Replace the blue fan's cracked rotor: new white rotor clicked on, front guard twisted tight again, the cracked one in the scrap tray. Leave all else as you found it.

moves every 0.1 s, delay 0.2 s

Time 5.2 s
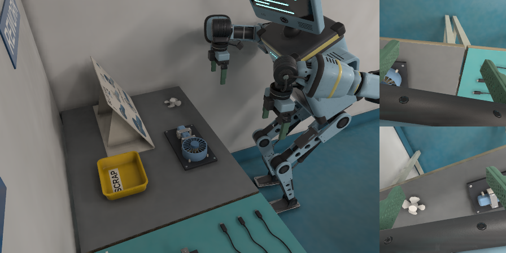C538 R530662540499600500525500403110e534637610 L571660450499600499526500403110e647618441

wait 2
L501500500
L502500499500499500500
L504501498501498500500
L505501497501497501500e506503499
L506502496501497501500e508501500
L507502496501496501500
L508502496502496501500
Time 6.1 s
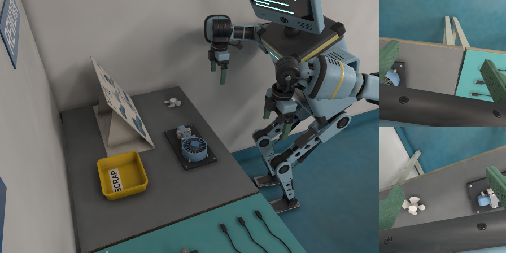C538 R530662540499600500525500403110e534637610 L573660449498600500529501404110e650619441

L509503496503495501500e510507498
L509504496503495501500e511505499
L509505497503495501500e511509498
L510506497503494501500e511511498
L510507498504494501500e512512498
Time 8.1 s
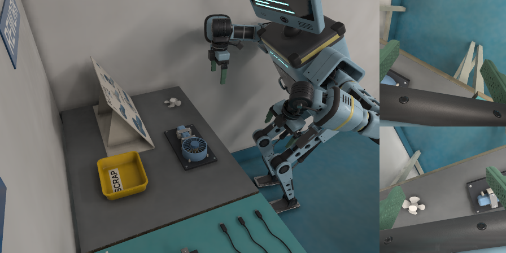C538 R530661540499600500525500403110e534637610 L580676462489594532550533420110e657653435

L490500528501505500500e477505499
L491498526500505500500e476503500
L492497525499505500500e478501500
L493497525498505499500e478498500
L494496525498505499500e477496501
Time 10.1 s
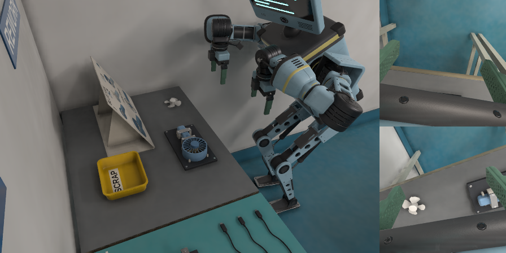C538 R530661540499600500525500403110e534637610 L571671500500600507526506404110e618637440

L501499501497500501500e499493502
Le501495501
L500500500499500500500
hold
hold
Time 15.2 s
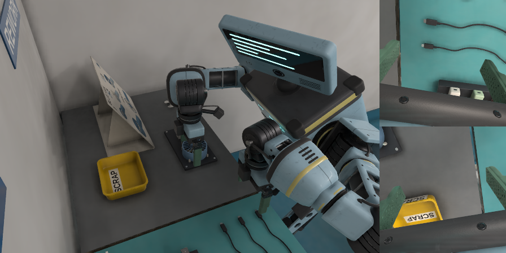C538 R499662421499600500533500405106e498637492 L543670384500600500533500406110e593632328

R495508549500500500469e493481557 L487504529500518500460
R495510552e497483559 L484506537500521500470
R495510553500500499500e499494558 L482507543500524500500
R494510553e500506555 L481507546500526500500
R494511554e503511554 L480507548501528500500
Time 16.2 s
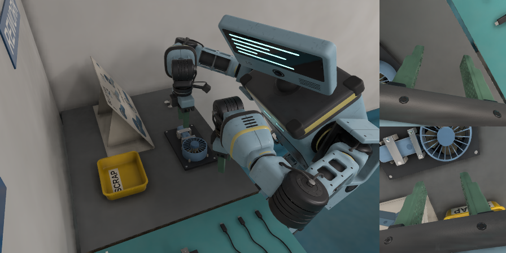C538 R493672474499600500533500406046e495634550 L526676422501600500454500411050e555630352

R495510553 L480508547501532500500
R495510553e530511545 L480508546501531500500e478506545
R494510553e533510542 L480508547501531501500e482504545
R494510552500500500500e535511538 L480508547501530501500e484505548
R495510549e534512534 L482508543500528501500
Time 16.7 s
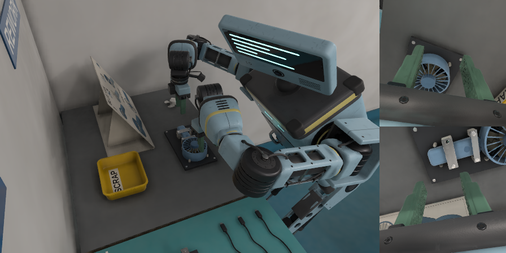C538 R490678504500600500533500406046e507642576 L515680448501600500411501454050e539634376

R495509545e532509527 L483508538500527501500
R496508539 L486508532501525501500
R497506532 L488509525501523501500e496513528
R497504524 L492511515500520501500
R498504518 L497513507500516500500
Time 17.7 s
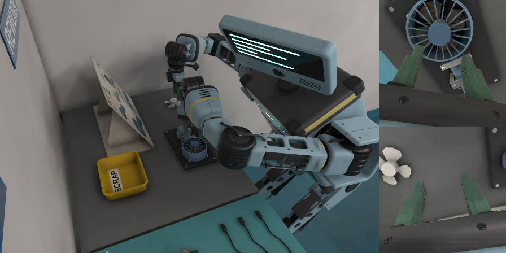C538 R486685538500600500533500406046e531648598 L503689475500600500404500529050e532643404

L502503487
L502508487
L501514492
L500516496
L500514499
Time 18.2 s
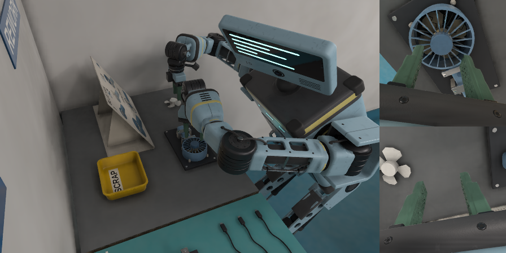C538 R486685538500600500533500406046e531648598 L504691471500600501404500529050e532644400

L501511500
L501508500
L500504500
hold
hold
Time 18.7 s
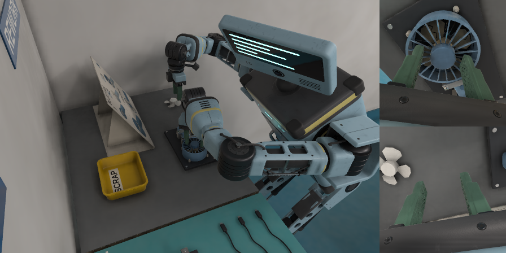C538 R486685538500600500533500406046e531648597 L504697470500600501404500529050e532648398

L500500500500500500460
L500500500500500500460
L500500500500500500460
L500500500500500500467
hold
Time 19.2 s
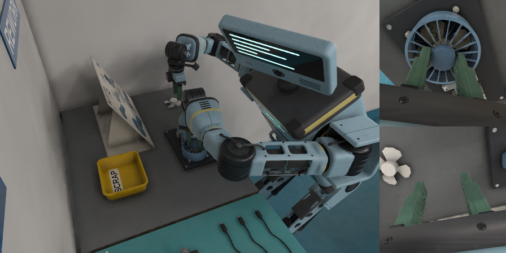C538 R486685538500600500533500406046e531648597 L504698470500600500404500529032e532648399

hold
L500500500499493500500
L500500500499483500500
L499500500500468500500e500497500
L499500500500455500500
L499500500500450500500
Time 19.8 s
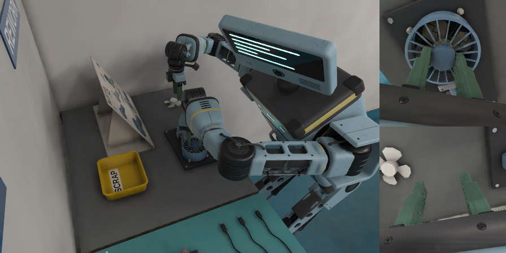C538 R486685538500600500533500406046e531648597 L504698470500600500401500511031e532648399

L500499500500449500500e500497500
L500499500500449500500
L500499500500450500500e500495501
L500500500500449500500
L500499500499449500500
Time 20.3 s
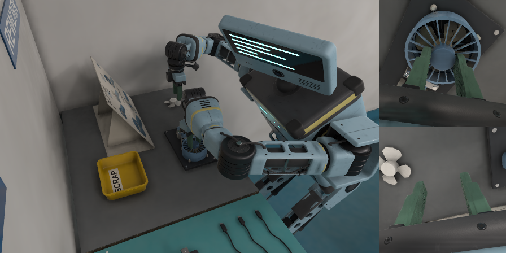C538 R486685538500600500533500406046e531648597 L504698470500600500432500426031e532647399

L501499500500449499500e500496501
L500500500500449499500
L500500499499449500500
L500499500499450500500
L500499500499450500500e500495502
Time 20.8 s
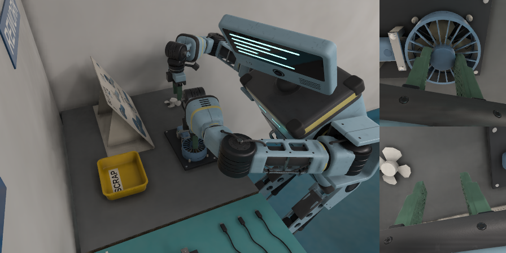C538 R486685538500600500533500406046e531648598 L504697470500600500531500405031e532645399

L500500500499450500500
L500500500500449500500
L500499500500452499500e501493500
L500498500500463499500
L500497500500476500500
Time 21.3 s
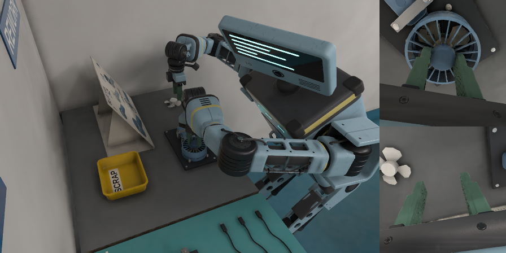C538 R486685538500600500533500406046e531648597 L504697470500600500595500469031e532642399

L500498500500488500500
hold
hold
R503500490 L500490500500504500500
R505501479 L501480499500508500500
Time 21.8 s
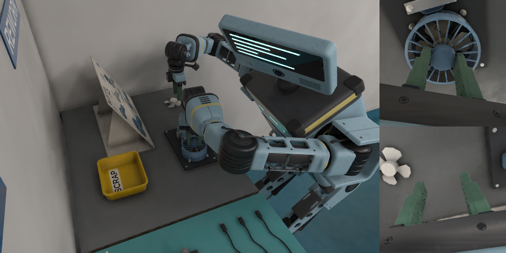C538 R486685538500600500533500406046e531648598 L504696470500600500600500492031e532641399

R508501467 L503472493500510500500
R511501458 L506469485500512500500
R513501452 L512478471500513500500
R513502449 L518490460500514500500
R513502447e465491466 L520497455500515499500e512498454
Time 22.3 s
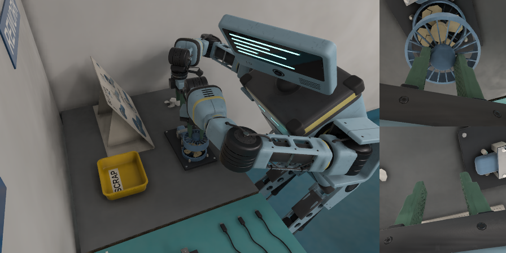C538 R490685522500600500533501406046e522647592 L506684466500600500597501475032e533636396

R513502447e466489461 L521499453500516499500
R513501448e467492458 L521500453500516499500
R513502450e471494456 L520500455500516500500
R512504452e475494456 L519500459499515500500
R511505456 L517501463499515499500
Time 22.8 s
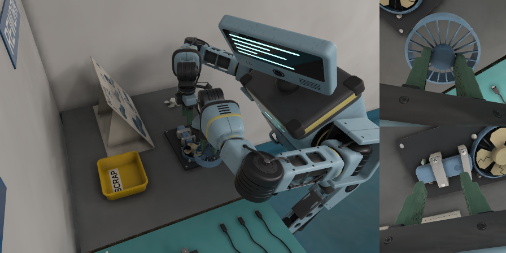C538 R498686491499600500533501406046e501642567 L518682439499600501584501445031e543636366

R509506464 L514501468500514499500
R508508472 L512500473500512499500
R505512483 L510499479500510500500
R502514493 L507500485500508500500
R500510499 L504500492499505500500
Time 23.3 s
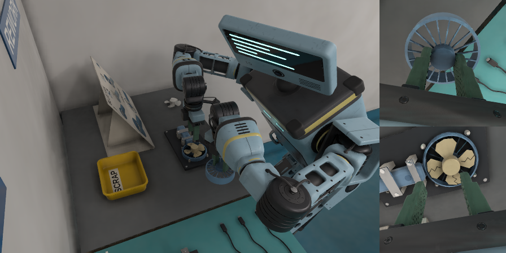C538 R503690473500600500533500406046e494642550 L526682423500600500569500428031e552639353

L501500497
hold
hold
R501507498
R501515496
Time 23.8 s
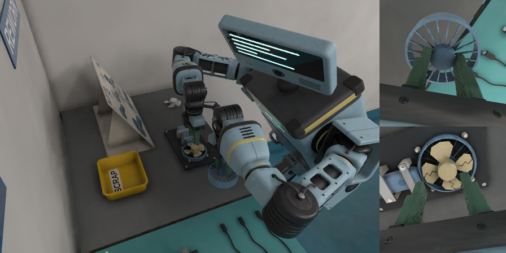C538 R503693473500600500533500406046e493644549 L527682420500600500565500424031e555640350

R501519496
R501518497e499505496
R501514498
R500510500500500500500
R501505500
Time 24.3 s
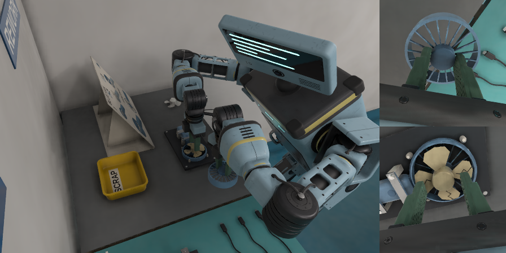C538 R504702471500600500533500406046e492648547 L527682420500600500565500424031e555640350

R500502500
hold
R500500500500500500460
R500500500500500500460
R500500500500500500460
R500500500500500500469
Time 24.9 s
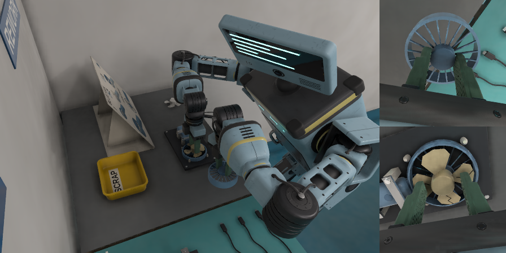C538 R504703471500600500533500406045e492648547 L527682420500600500565500424031e555640350

hold
hold
R500494500500501500500
R500486500500502500500
R499474499500503500500
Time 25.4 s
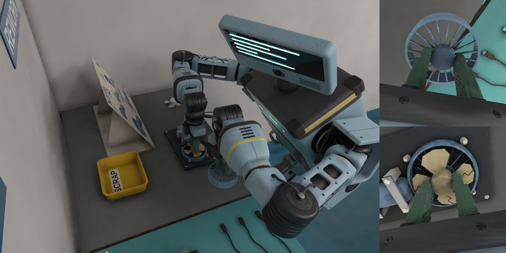C538 R504703471500600500533500406028e492648547 L527682420500600500565500424031e555640350

R496469497500503500500
R483472488501503500500
R470478478501503500500
R461487472500503500500e495493473
R457495470499504500500e496494473
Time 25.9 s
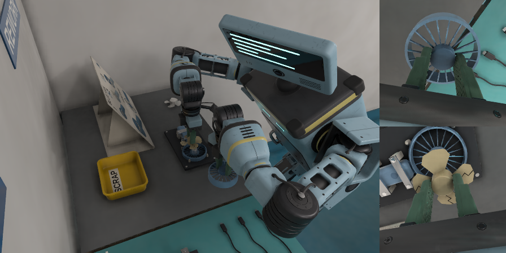C538 R499690467500600500527500404028e492643545 L527682420500600499565500424031e555640350

R455499471499504500500
R453500471500504501500
R453502472500504501500
R452501473499504501500
R452501475499504502500
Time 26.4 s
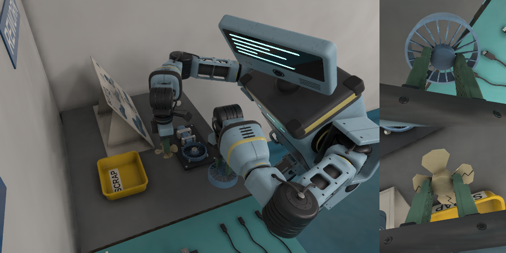C538 R475687451501600501521500402028e490641528 L527682420500600499565500424031e555640350

R453501476498504504500
R456502478497503505500
R460502480497503506500
R466504483497503506500
R471507486496503506500
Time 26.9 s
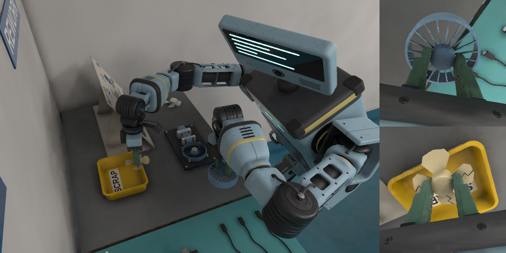C538 R451688438497600497514498401028e492641506 L527682420500600499565500424031e555640350

R482512491497503504500
R492514496499502502500
R497510499500501501500
hold
hold
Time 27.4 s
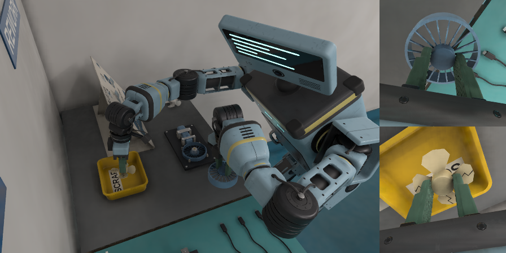C538 R441692432491599494509495401028e495644495 L527682420500600500565500424031e555640350

hold
R499507503500500499500
R498515506501500498500
R498522508
R499523506501500499500
R499521504
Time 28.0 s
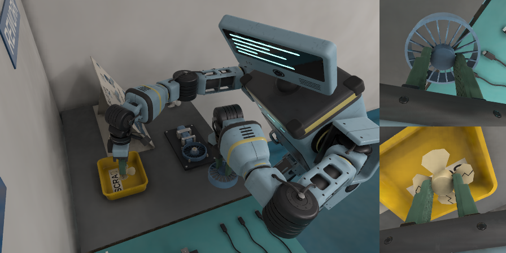C538 R440697434492600494509495401028e495647496 L527682420500600500565500424031e555640350

R499518502
R499514501
R500511500500500500518
R500505500
hold
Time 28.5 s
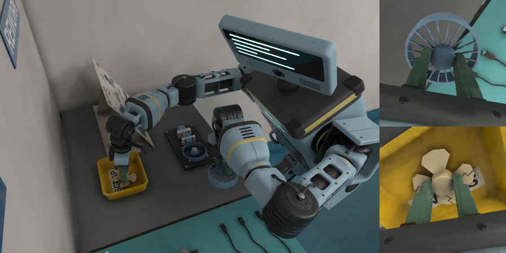C538 R440707436493600495509496400028e494651496 L527682420500600500565500424031e555640350

R500500500
hold
hold
R500490500500501500500
R501478501
R503466503501501499500
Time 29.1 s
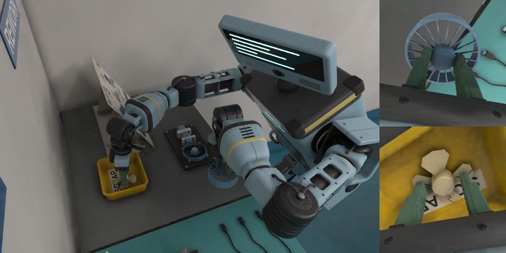C538 R440708436493600495509496400046e494652496 L527682420500600500565500424031e555640350

R508462507502501497500
R517467515502501496500
R526478525503501496500
R531487531503501496500
R534492534
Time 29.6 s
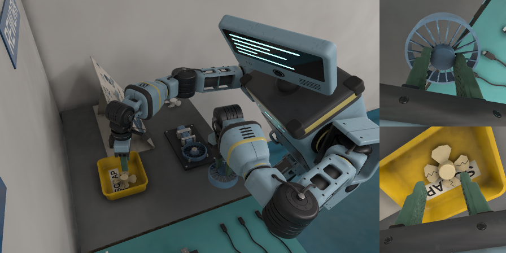C538 R445691441497600498507498400046e492643506 L527682420500600500565500424031e555640350

R537496536501501498500e497495555
R539498538e501497555
R540500538500502499500
R540501538
R539501538500501498500
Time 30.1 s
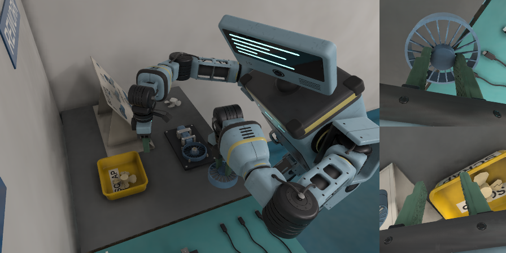C538 R462687458499600500505500400046e490641529 L527682420500600500565500424031e555640350

R538501540501502498500
R535501541501502499500
R532501544e518500546
R527501547500501499500e523500547
R521501551500502499500
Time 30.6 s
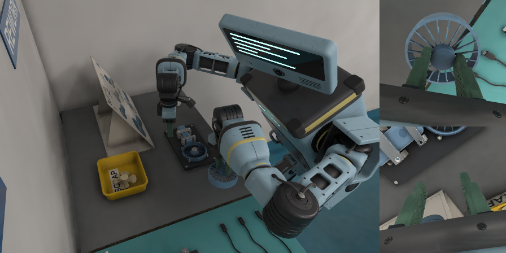C538 R482687480499600500502500400046e495643555 L527682420500600500565500424031e555639350

R514500552500502499500
R507501553500502499500
R501501554
R495500554501501500500
R490500553501502500500
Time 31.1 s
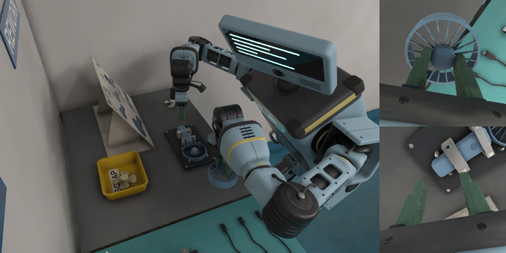C538 R491687510500600499498499400046e515646585 L527682420500600500565500424031e555640350

R487500552
R486501552500502500500
R486502552
R486502550500501500500
R487504547
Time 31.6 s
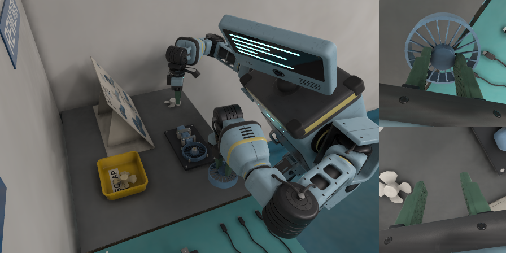C538 R486687536500600500496500400046e530649597 L527682420500600500565500424031e555640350

R489507539501501500500
R492512530501502500500
R494516520
R497517509
R499514502500501501500
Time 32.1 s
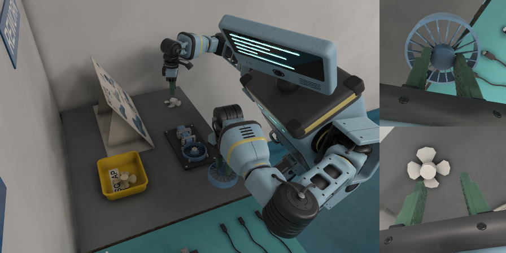C538 R479691559500600500494500400046e541650603 L527682420500600500565500424031e555640350

R500507499
hold
R500500500
hold
R500503502
R500508507
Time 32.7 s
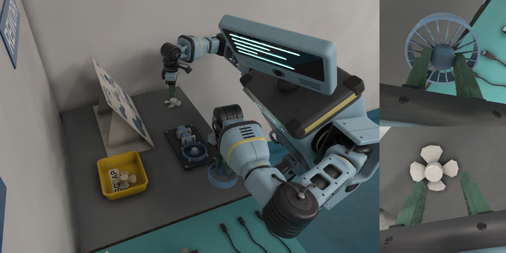C538 R479696561500600500493500400046e543650603 L527682420500600500565500424031e555640350

R499513510
R499517509
R499519506
R500518503
R500514501
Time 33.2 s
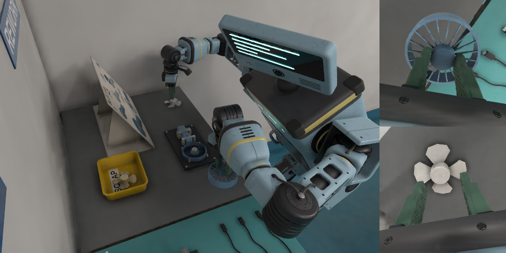C538 R478702565500600500493500400046e545651604 L527682420500600500565500424031e555640350

R500511500
R500507500
hold
hold
R500500500500500500460
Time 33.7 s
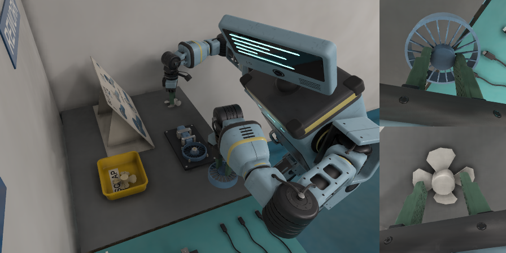C538 R478709565500600500493500400046e545651604 L527682420500600500565500424031e555640350

R500500500500500500460
R500500500500500500460
R500500500500500500471
hold
hold
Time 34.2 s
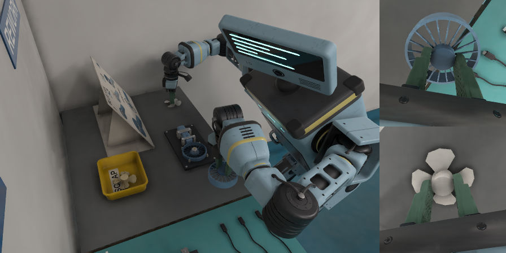C538 R478709565500600500493500400028e545651604 L527682420500600500565500424031e555640350

R500490500
R500478499
R501466497
R502460491
R506465476
R511474461
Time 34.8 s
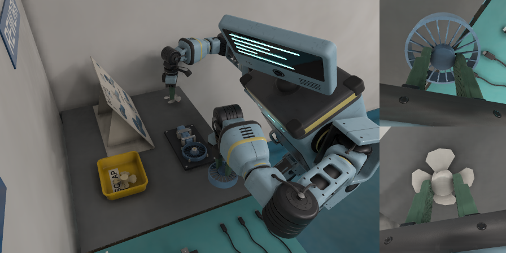C538 R479700565500600500493500400028e545650604 L527682420500600500565500424031e555640350

R513484452
R514491448500500499500
R513497448
R513499448e468497483
R514500448e467496480
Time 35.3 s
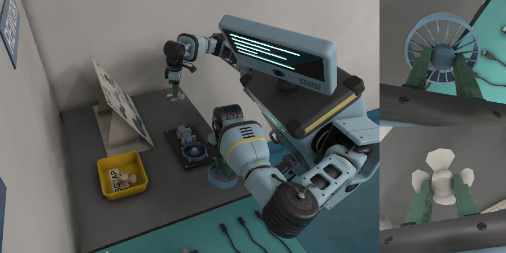C538 R484688544499600500492500400028e535650600 L527682420500600499565500424031e555640350

R514500447e465496475
R514500448e464498471
R513499448e464496467
R513500448e464496461
R514501448e466495458
